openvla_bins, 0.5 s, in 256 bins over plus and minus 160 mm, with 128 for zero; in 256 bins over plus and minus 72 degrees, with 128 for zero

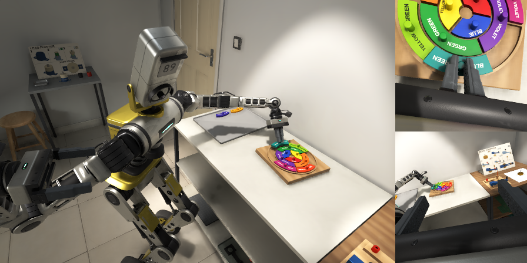R -237 78 476, 95 -9 31, 31 51 -80, 110. L 464 47 1242, 17 99 -2, -94 16 -29, 10. Base. Camera 786, 3 -83 -55

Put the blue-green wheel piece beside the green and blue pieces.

128 128 128 128 128 128 255 128 138 135 128 128 128 0 128 128 128
